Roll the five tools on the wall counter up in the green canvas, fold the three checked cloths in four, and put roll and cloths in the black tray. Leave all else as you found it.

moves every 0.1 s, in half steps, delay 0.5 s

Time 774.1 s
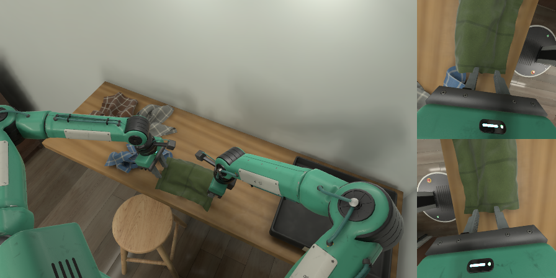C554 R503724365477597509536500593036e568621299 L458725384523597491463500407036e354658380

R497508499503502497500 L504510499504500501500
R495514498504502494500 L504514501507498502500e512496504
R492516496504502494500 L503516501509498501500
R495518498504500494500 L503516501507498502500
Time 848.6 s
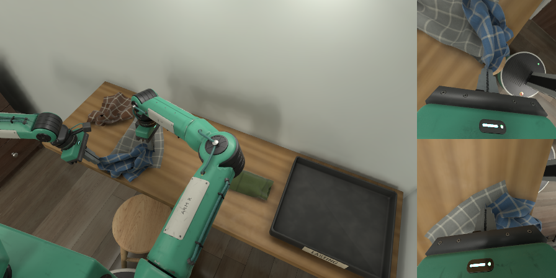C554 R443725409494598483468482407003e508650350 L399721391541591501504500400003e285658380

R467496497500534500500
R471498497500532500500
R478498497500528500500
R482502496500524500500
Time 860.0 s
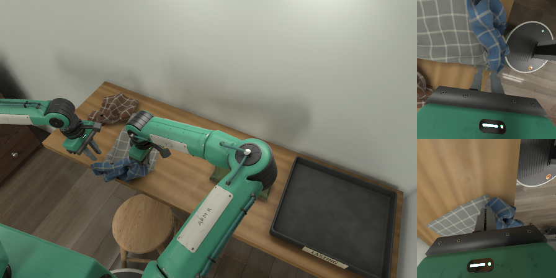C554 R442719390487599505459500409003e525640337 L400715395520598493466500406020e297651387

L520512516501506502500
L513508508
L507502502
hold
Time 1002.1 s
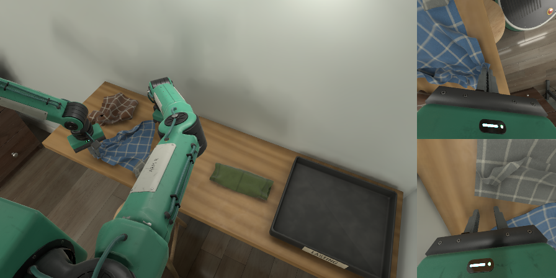C554 R457728437500600500456500410041e484636355 L394727402501600499417500444002e316620395

R473462490500520500500
R475472490500514500500
R480480492500510500500
hold
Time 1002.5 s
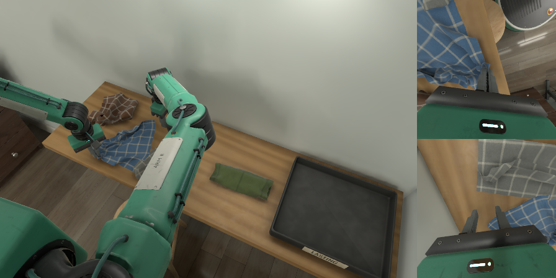C554 R457718437500600500453500412041e489629355 L394727402500600499417500444002e316620395

R499496496
hold
R501496496
hold
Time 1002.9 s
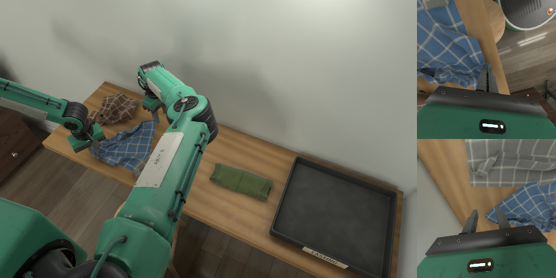C554 R451711435500600500443500418041e490624356 L394727402501600499417500444002e316620395

R499498496
R483498495502498499500 L501498497504500499500
R464498494502496499500 L501498496506500498500
R441498489500492500500 L499500496509500497500
R430502487500490500500 L499500496513500493500
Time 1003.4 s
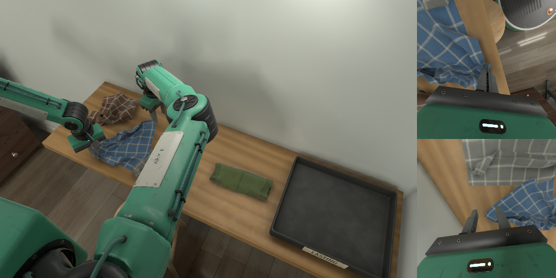C554 R451710435500600499442500419041e490623356 L394727402500600499417500444002e316620395

R423504485500490500500 L501498496514500493500
R427506485500490500500 L501498496513500493500
R433506485500490500500 L501498497513500493500
R438508486501490502500 L502498499513500493500
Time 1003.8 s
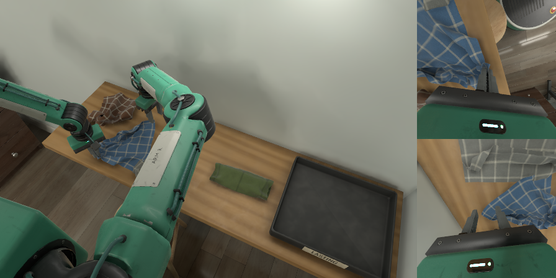C554 R444710434500600500444500417041e487623357 L394727402502600503417503444002e315620395

R442510484501490502500 L504496499515500495500
R445514483500490500500 L504496499513500495500e497504499
R454520484 L502498499509500495500
R463526485500496500500
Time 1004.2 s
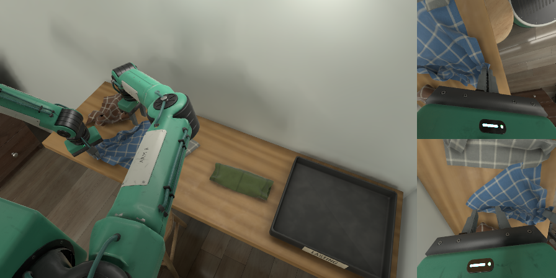C554 R430712432501600500450500414041e480624358 L393727401506599511418511444002e313620394

R475524490 L501498497502500499500
R482520491
R494512494
hold
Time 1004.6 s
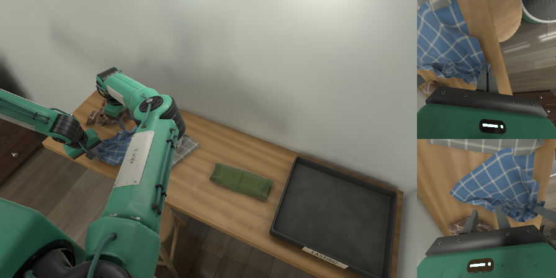C554 R416715429501600499456500410041e469628359 L394727402511597520418520446002e311621393

hold
hold
R499502498
R497508499
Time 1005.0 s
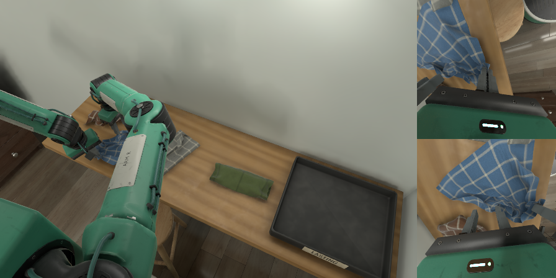C554 R412720428500600499457500410041e465631358 L394727402511597521419521446002e311622393

R495514498
R496518499
R496520499
R496518499
R497512497
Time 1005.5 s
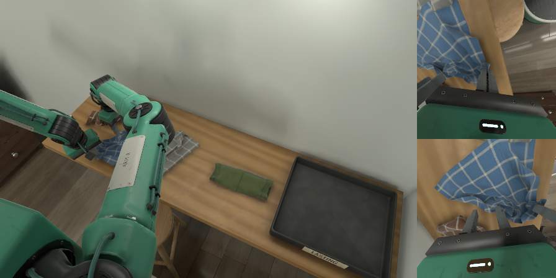C554 R412721428500600499457500410041e465631358 L394727402511597521419521446002e311622393

R499508496
hold
R501498497
hold
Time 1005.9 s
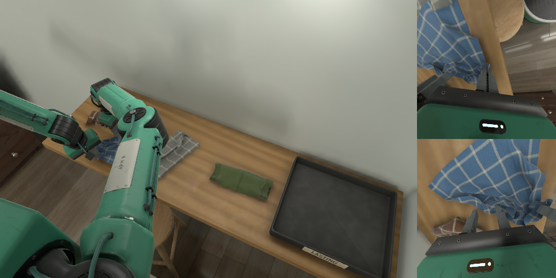C554 R410725429500600499457500410041e459635357 L394727402511597521419521446002e311622393

hold
R501496496500500500491
hold
hold
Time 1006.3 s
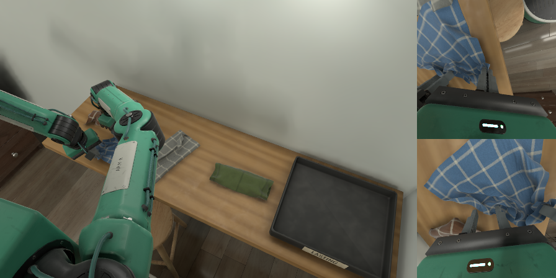C554 R410727429500600500457500410041e458636357 L394727402511597521419521446002e311622393

hold
R501498497502500499492
hold
hold
R502496495500500500492
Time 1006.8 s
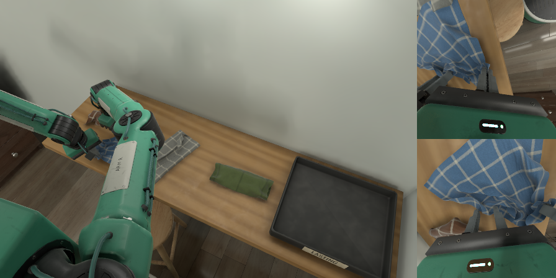C554 R410727429500600499457500410032e458636357 L394727402511597521419521446002e311622393

hold
hold
hold
hold
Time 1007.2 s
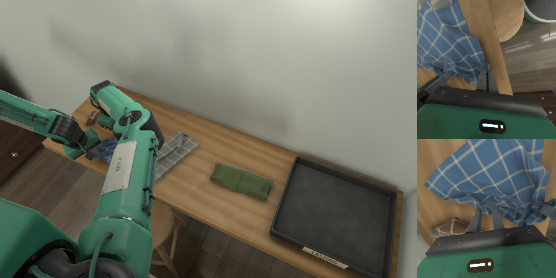C554 R410727429501600500457500410024e458636357 L394727402511597521419521446002e311622393

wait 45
R501498496501500502492
R501498496501500502492
R503498497500500500494
hold
R501496496500500500495
hold
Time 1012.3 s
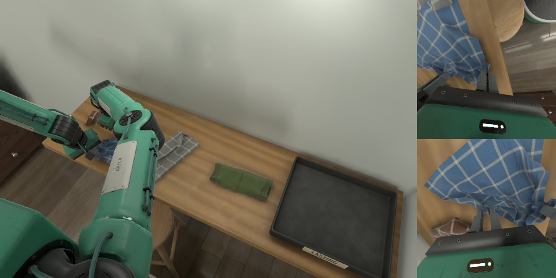C554 R410727429501600500457500410016e458636357 L394727402511597521419521446002e311622393

hold
hold
hold
hold
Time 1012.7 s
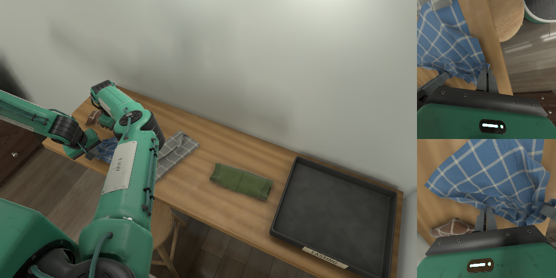C554 R410727429500600500457500410002e458637357 L394727402511597521419521446002e311622393

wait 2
R502488499503500501500 L501494496
R504476501505500502500 L501492496
R508464504509500501500 L502488495
R509458507511500502500e530464508 L504484494
R511454513511500502500 L504482494
R514456514511500502500 L502482495
R514462516511500502500 L504482492
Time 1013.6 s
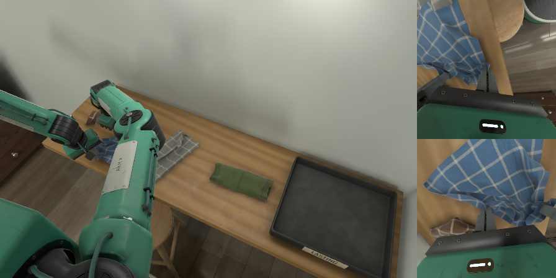C554 R410726429500600500457500410002e459636357 L394727402511597521419521446002e310622393

R517464519511498502500 L504482492
R522466522513498502500 L506480492
R525468523513498502500 L506480492
R525472523513500500500 L506480492
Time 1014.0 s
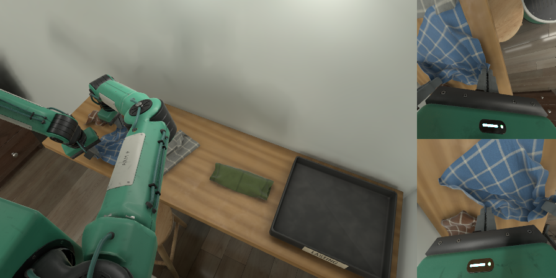C554 R412718431499600508457506410002e466628359 L394724401511597521419521446002e310620393

R522476522511500500500 L504482492
R519482517509500501500 L502486495
R515488514 L502492495
R511492507
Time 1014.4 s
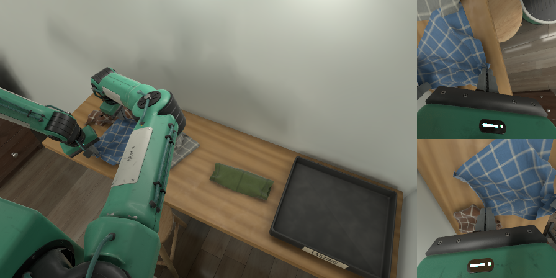C554 R416710437497598517457514411002e474622359 L395720400511597521419521446002e310618393

R507494502502500499500
hold
hold
hold
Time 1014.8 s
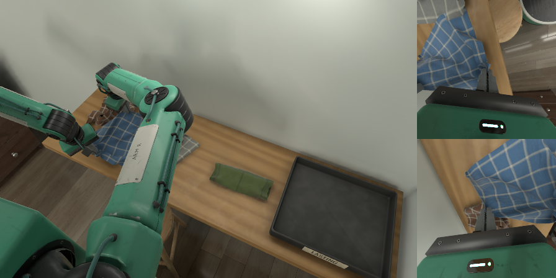C554 R419706441496597523458520412002e476620359 L396717400511597522419522446002e309617393

hold
hold
hold
hold
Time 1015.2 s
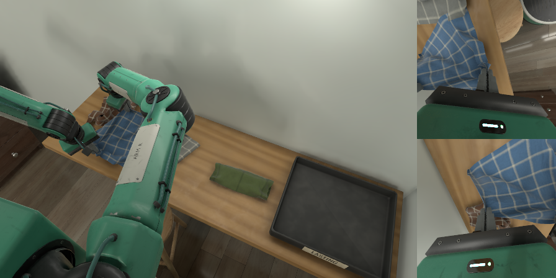C554 R420706441496597524458520411002e477620359 L396717400512597522419522446002e309617393

R504496501502506506500
R504496499504510511500
R505496496504514518500
R504496494504516524500
R504496494504518528500
R502494495502518529500
R502494495502518529500
R501494496504520528500
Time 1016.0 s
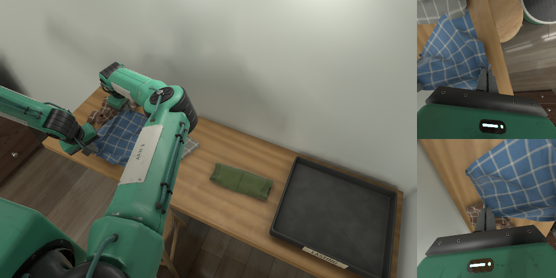C554 R419706441492597525453518413002e479620359 L396717400512597522419522446002e309617393

R503496497504520528500
R503494497504520528500
R504494494503518527500
R505494496504516522500
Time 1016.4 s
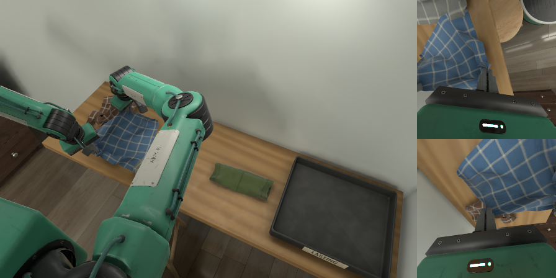C554 R419705440474592528440507421002e490623356 L396717400511597522419522446002e309617393

R503496497502512518500
R501496497502508512500
hold
hold
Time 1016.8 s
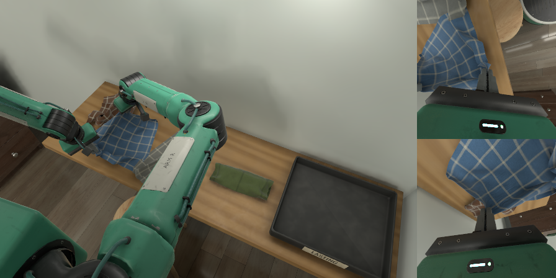C554 R419705439461586533430495429002e498627353 L396717400511597522419522446002e309617393

R503496501501502502500
hold
R504496501
hold
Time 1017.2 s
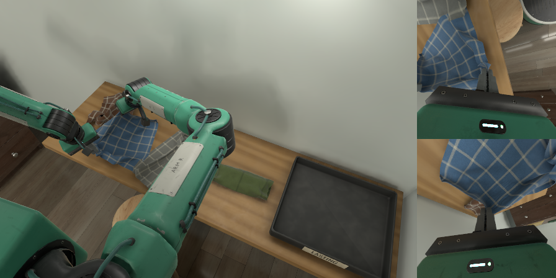C554 R419705439455582536426489433002e501629351 L396717400511597522419522446002e309617393

hold
R504496499501502497500 L497500492499506503500
R504496499500500494500 L497500492499512504500
R502496499499498490500 L499500492500520506500
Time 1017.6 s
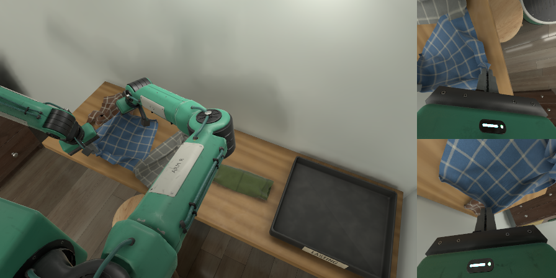C554 R419705439455581536426489433002e501630351 L396717400511597522419522446002e309617393

R503496501497496486500 L500500494503528508500e515484507
R504496501497496484500 L501500496503530508500
R504496499497496484500 L498500494503532508500
R502496499499496485500 L500498494503532508500
R502496499499494485500 L500498494503532508500
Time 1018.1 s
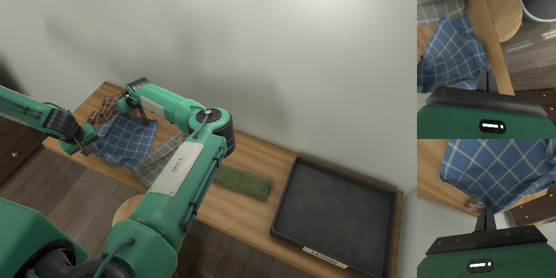C554 R419705439457583536427491433002e500628352 L396717400511597522415521451002e310616393

R501496497497494484500 L501498496503532508500e507498502
R501498497497496484500 L501498497503532508500e497508499
R501498496497496484500 L499498498505530507500
R501498496497494484500 L501498497505530507500
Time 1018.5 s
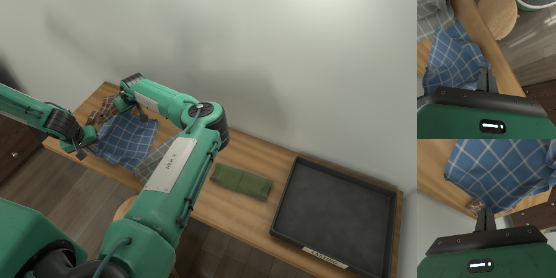C554 R419705439465588532428497430002e496625354 L396717399511597522406517472002e312612394

R501496497497494486500 L501496497505532507500
R501498496497494486500 L503496497505532507500e503500501
R503496497497494484500 L501496497505532507500e497516497
R501496497497494484500 L501496497503532508500
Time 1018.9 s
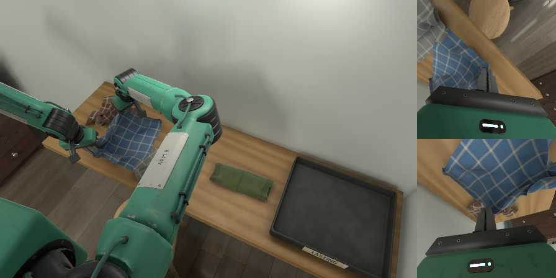C554 R420704440472591530431502428002e492623356 L396716399511597521401513492002e312612394

R499496498497496486500 L500496500502528506500
R501498496498496488500 L501498497504524505500
R503496497499496490500 L503498497504518505500
L503498497501514504500
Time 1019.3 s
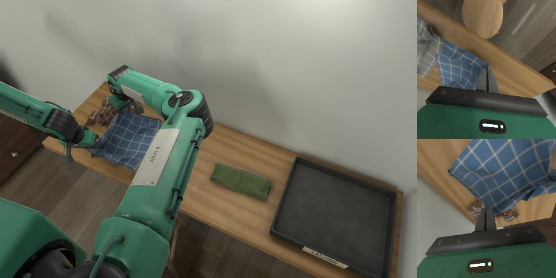C554 R420705439481595526435508425002e487621357 L396716399511597521401508514002e312611394

L501498497501508502500
R501498496499500498500
hold
hold
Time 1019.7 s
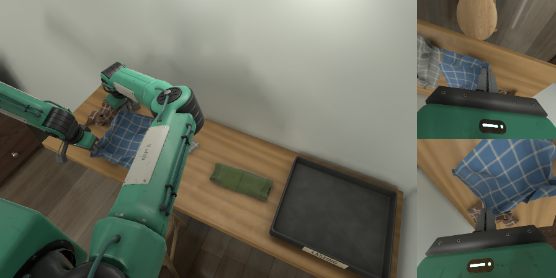C554 R419705440490597524439512422002e482620359 L396716399511597521406503534002e312611394

hold
hold
R504498499
hold
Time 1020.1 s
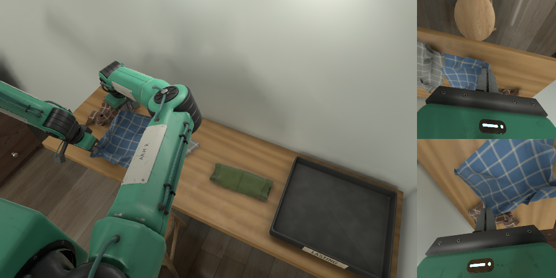C554 R420704439492597523440514421002e481619359 L396716399511597521409501541002e313610395

hold
hold
R504498501502500499500
R508498506503500497500 L501496496
R512496511505500496500 L500494494
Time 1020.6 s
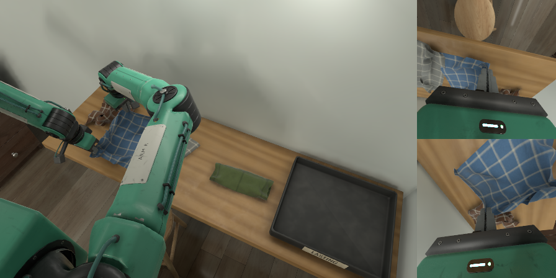C554 R420704440493597523440514421002e480619359 L396716399511597521409502540002e313610395

R515494514504500494500 L499494492
R515494514504502494500 L501494491
R514496510504502494500 L502496493
R511496507505500496500 L501496496
R508498504503500497500 L501496496
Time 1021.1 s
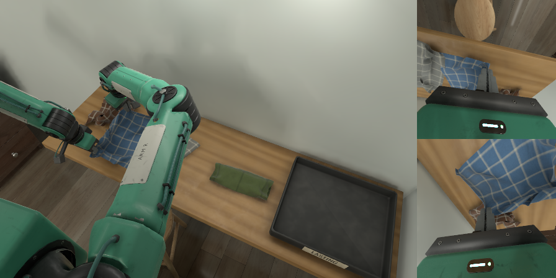C554 R420705440493597523440515421002e480619359 L396716399511597521409502540002e313610395

R504498501
L501498496
hold
hold
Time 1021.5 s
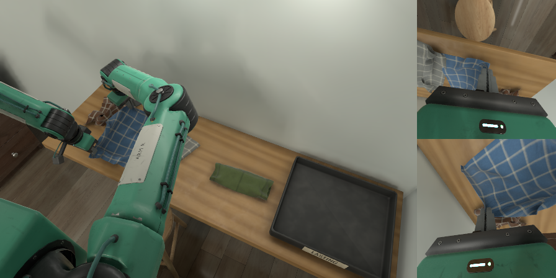C554 R423704444497596526440519423002e478619359 L396715398511597521409502540002e313610395

hold
hold
hold
hold
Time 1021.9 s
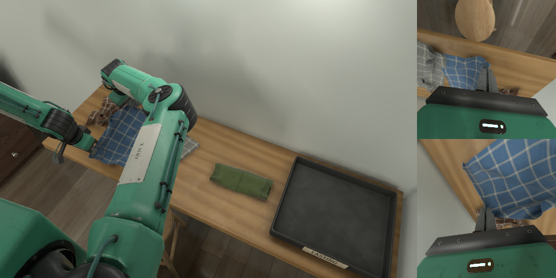C554 R424704445499596527440521423002e478619359 L396715398511597521409502540002e312610394

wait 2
R496504506503498501500 L495500504e492510496
R490510514504496501500 L489504510502500499500e480518492
R486518522509492501500 L483506517506500498500e473522488
R488524527511490500500 L483506519508500497500e473522488
R492526524511490500500 L489504517506500498500
R497526520511490500500 L496504512506500498500
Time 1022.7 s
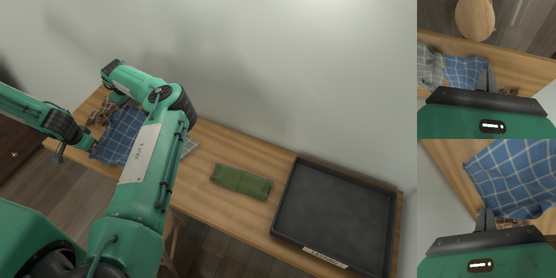C554 R424704445499596527440521423002e478619359 L395715398511597521409502540002e312610394

R501522515511492502500 L503500509
R505522509509494501500 L508498504504502499500
R511524502504496501500 L516494498
R516524498 L525492491
